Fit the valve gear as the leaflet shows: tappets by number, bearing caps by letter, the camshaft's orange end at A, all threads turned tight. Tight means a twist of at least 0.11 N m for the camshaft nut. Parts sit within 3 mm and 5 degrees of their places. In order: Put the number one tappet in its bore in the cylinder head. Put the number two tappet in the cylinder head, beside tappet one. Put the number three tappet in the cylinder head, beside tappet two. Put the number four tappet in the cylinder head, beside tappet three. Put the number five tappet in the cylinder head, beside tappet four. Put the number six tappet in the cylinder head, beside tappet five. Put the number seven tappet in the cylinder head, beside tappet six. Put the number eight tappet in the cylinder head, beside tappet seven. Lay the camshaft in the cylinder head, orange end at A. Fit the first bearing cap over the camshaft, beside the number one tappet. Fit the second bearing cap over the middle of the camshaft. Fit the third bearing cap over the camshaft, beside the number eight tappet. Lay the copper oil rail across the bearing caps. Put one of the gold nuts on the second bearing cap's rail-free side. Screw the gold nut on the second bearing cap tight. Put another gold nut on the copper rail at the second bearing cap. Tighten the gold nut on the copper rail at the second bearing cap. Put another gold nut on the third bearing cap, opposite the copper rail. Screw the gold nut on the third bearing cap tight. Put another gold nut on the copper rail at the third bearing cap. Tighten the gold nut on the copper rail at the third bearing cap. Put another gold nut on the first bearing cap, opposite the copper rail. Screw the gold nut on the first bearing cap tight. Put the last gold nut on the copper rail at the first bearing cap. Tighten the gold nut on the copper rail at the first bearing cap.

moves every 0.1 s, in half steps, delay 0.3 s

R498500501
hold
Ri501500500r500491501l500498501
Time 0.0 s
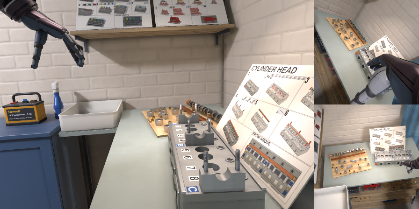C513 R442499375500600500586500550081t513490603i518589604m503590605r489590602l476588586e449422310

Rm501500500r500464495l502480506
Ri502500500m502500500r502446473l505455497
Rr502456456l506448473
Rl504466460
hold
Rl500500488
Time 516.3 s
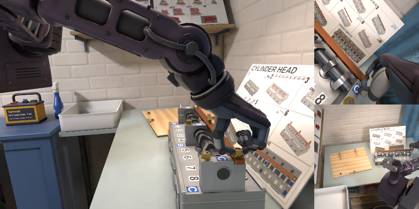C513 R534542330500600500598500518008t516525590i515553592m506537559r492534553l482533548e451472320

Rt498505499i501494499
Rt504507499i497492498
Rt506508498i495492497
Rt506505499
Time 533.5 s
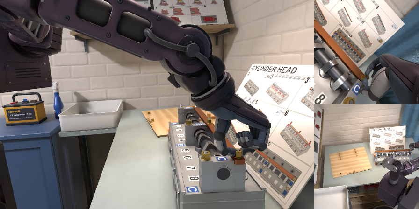C513 R535542330500600500598500518003t515527590i516549592m506537559r492534553l482533548e451472320

Rt490501500i509498500
Rt490502500i508496500
Rt495504499i504495499
Rt501506499i499493498
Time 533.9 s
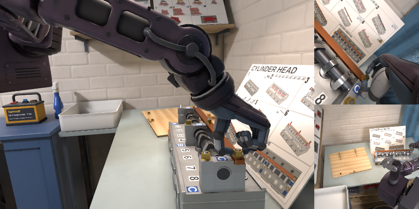C513 R534542330500600500598500518009t513524590i517554592m506537559r492534553l482533548e451472320

Rt505508499i496492498
Rt507507499i496493498
hold
Rt506505498i497496497
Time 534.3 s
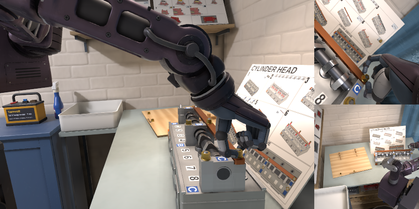C513 R535542330500600500598500518003t505528590i524549591m506537559r492534553l482533548e451472320

Ri496496497
Rt506504497
Rt506505497i495495497
Rt506505497i496495497
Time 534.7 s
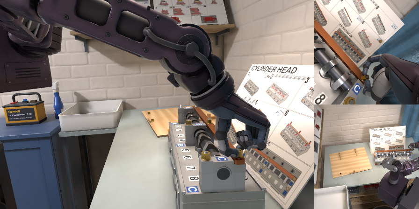C513 R534542330500600500598500518000t508529591i522547592m506537559r492534553l482533548e451472320

Rt506506497
hold
Rt502499500i499500500
Rt501498500i499503500
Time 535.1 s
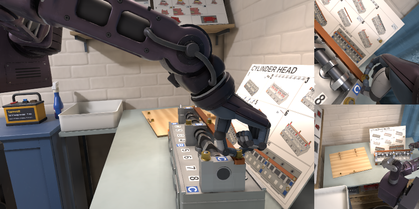C513 R535542330500600500598500518003t512528590i517549592m506537559r492534553l482533548e451472320

Rt501497500i499505500
Rt499497500i500504500
Rt495498500i504502500
Rt491500500i508499500
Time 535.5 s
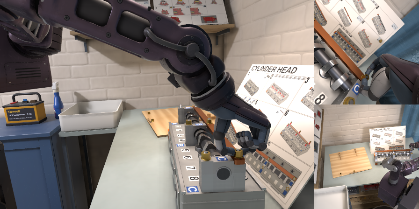C513 R535542330500600500598500518005t516526590i515550592m506537559r492534553l482533548e451472320

Rt489502500i509497500
Rt493503500i506496500
Rt498505499i501494499
Rt504508499i497492498
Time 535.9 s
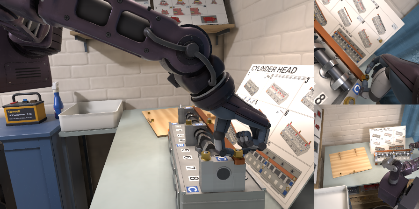C513 R534542330500600500598500518009t511524590i519554592m506537559r492534553l482533548e451472320

Rt506508498i495492497
Rt506505499
hold
Rt506504498i497495497
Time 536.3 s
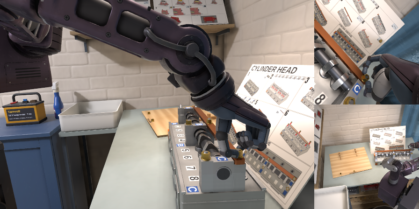C513 R535542330500600500598500518001t506529590i523547592m506537559r492534553l482533548e451472320

Rt506504498i496495497
Rt507505497
Ri496495497
Rt506506497
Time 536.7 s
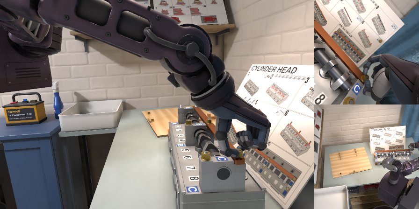C513 R535542330500600500598500518001t508529591i522547592m506537559r492534553l482533548e451472320

Rt505506497i498495497
hold
Rt502498499i499502499
Rt502497499i499505499
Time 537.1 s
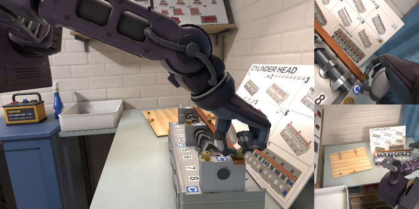C513 R535542330500600500598500518003t513528591i517549593m506537559r492534553l482533548e451472320

Rt501496500
Rt497498500i502503500
Rt492499500i506500500
R500500503t489501500i509497500
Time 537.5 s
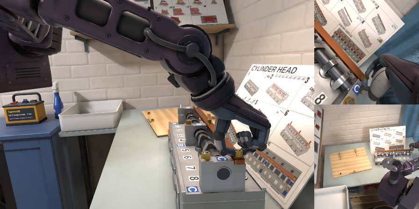C513 R535542330500600500598500518005t515526590i515551592m506537559r492534553l482533548e451472320

Rt491502500i508497500
Rt496504500i503495500
Rt502507499i498493499
Rt505509498i495491497
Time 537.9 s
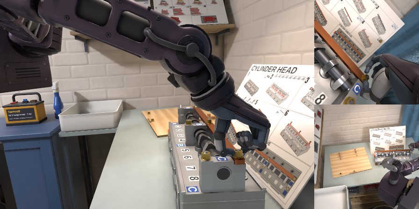C513 R535542330500600500598500518008t509525590i521553592m506537559r492534553l482533548e451472320

Rt507506499
hold
hold
Rt506504498i496495497
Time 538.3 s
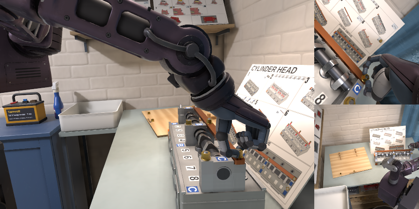C513 R535542330500600500598500518000t506530590i523547591m506537559r492534553l482533548e451472320

Rt506504497
Rt507505497i495495497
Rt507505497i496495497
Rt506506497
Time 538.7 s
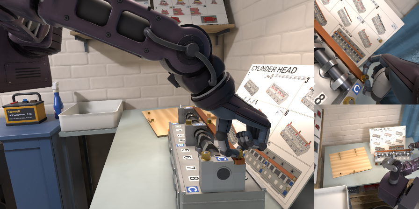C513 R535542330500600500598500518001t508529591i522547592m506537559r492534553l482533548e451472320

Rt505506497
Rt502499500i499501500
Rt501498500i499504500
Rt501496500i499505500
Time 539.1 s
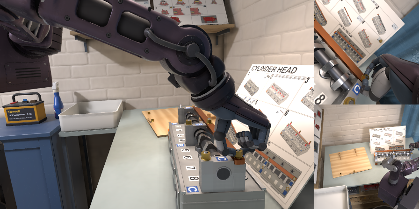C513 R535542330500600500598500518003t514528590i516549592m506537559r492534553l482533548e451472320

Rt499497500i501504500
Rt495499500i505501500
Rt490501500i508498500
Rt490502500i509496500
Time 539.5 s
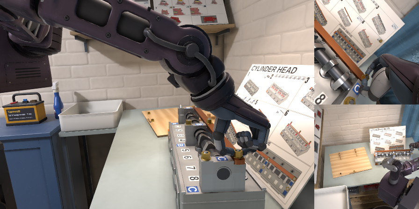C513 R534542330500600500598500518006t516526590i515552592m506537559r492534553l482533548e451472320

Rt494503500i505496499
Rt500505499i500494498
Rt504508498i496492497
Rt505508498i495492497
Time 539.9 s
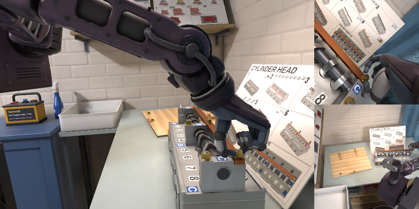C513 R535542330500600500598500518007t507525590i523552593m506537559r492534553l482533548e451472320

Rt505505499i496495498
hold
Rt506504498
Rt507505497i497496497
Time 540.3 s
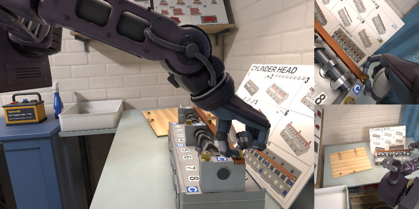C513 R534542330500600500598500518000t506529590i523546591m506537559r492534553l482533548e451472320

Ri496496497
Rt506505497
Rt506506497i497495497
hold
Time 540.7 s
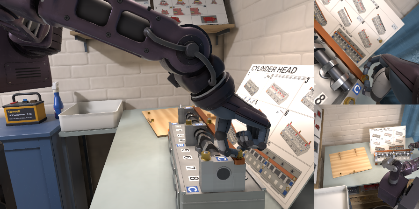C513 R535542330500600500598500518002t509528591i521548592m506537559r492534553l482533548e451472320

hold
Rt501498500i499502500
Rt501496500i499505500
Rt499496500
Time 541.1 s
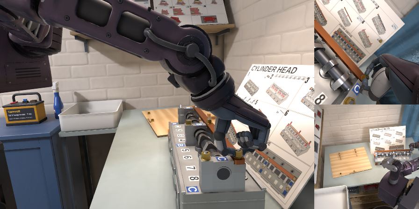C513 R535542330500600500598500518003t515528590i516549592m506537559r492534553l482533548e451472320

Rt496498500i503503500
Rt492500500i507500500
Rt490502500i509497500
Rt492503500i507496500
